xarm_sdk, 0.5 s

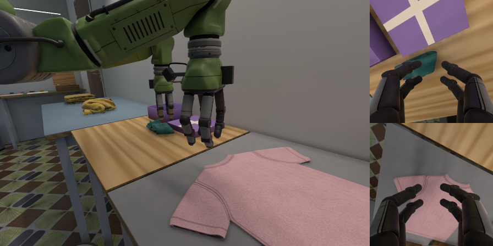R 459 -346 111, 0 0 -100, 86 52 1, 36, tips 18 -26 146, 18 26 147, -18 26 146, -18 -26 146. L 532 -11 81, 3 8 -100, -34 -93 -9, 39, tips 19 27 146, 18 -28 146, -18 -27 146, -18 28 147. Base. Camera 242 -616 241, 51 81 -28, 84 -54 -4
right.set_servo_cartesian([458.9, -346.4, 111.1, 179.7, -0.1, 121.1])
right.set_gripper_position(241)
right.move_thumb(18.3, -26.1, 146.1)
right.move_index(18.4, 25.7, 146.5)
right.move_middle(-18.4, 26.1, 146.0)
right.move_ring(-18.4, -25.9, 146.3)
left.set_servo_cartesian([532.3, -11.4, 80.7, -174.8, -0.1, -20.2])
left.set_gripper_position(265)
left.move_thumb(18.7, 27.5, 146.4)
left.move_index(18.4, -27.8, 146.5)
left.move_middle(-18.4, -27.3, 146.3)
left.move_ring(-18.4, 27.9, 146.7)
base.move(0.0, 0.0, 0.0)

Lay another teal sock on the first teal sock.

right.set_servo_cartesian([458.9, -346.3, 111.1, 179.7, -0.1, 121.1])
right.set_gripper_position(240)
right.move_index(18.4, 25.9, 146.5)
right.move_middle(-18.4, 26.2, 146.0)
right.move_ring(-18.4, -26.0, 146.3)
left.set_servo_cartesian([530.4, 12.5, 71.1, -178.4, -0.6, -9.5])
left.set_gripper_position(189)
left.move_thumb(18.7, 25.4, 146.4)
left.move_index(18.4, -25.7, 146.5)
left.move_middle(-18.4, -25.3, 146.3)
left.move_ring(-18.4, 25.8, 146.7)
